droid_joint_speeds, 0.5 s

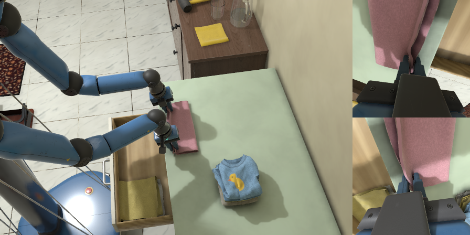R joints -28 26 58 -7 -71 -60, 575 20 819, 25 0 -97, 97 -1 25, 14. L joints 1 14 75 1 -75 -92, 577 226 820, 25 0 -97, -97 1 -25, 15. Torso joints 755. Base. Camera 535 -806 2172, 4 58 -81, 99 -14 -5

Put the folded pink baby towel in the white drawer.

[-0.01, -0.05, 0.07, -0.05, 0.09, 0.03, 0.95, 0.00, -0.03, 0.04, 0.01, 0.10, -0.01, 0.93, 0.000, 0.000, 0.000, 0.000]
